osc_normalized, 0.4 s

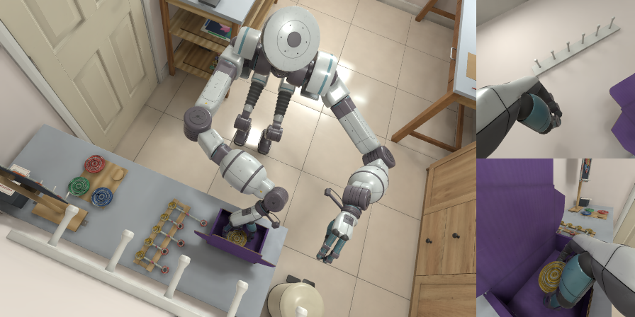R 950 45 33, 50 10 -86, 19 -98 0, 53, tips 21 9 153, 22 110 154, 9 55 78. L 963 319 291, 84 -22 -49, -47 13 -87, 0, tips 20 -50 153, 30 -65 155, 6 -64 154. Base. Camera 1173 -42 1285, -41 -1 -91, -29 95 12

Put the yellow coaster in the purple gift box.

[0.012, 0.005, -0.077, 0.000, 0.000, 0.000, 0.12, -0.005, -0.041, 0.000, -0.003, 0.054, -0.002, 0.000, 0.000, 0.000, 0.000, 0.000, 0.000, 0.000, 0.000, 0.000, 1.00, 0.000, 0.000, 0.000, 0.000, 0.000, 0.000, 0.000, 0.000, 0.000, 0.000, 0.000, 0.000]
